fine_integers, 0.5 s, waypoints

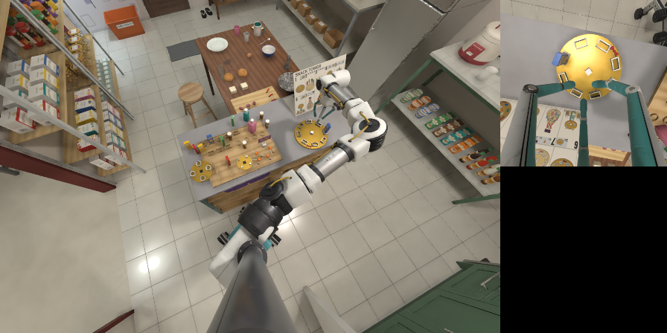R 133 -856 164, -3 -4 -100, 71 70 -5, 39, tips 0 -26 199, 22 13 199, -23 13 200. Base. Head -50 68. Camera 21 -57 1041, 24 -28 -93, -76 -65 0
13329,-85584,16434,-12003,-28900,728,3929,0,-2610,19924,2242,1312,19928,-2263,1292,19963,0,0,0,-8649,11858

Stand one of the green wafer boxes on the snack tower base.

30740,-74226,16472,-12497,-28751,459,3945,0,-2615,19920,2249,1321,19922,-2240,1369,19957,5,10,1,-8639,11859
